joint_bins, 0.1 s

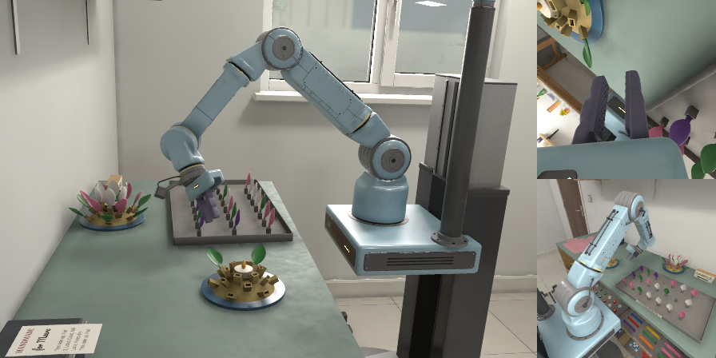R joints -2 44 9 96 11 72 113, 535 173 94, -34 49 -80, 48 -65 -59, 19. Torso joints 473. Base. Camera 580 1326 508, -15 -95 -27, -99 14 4

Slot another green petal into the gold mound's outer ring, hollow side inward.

130 117 126 142 124 109 116 67 128 128 128 128
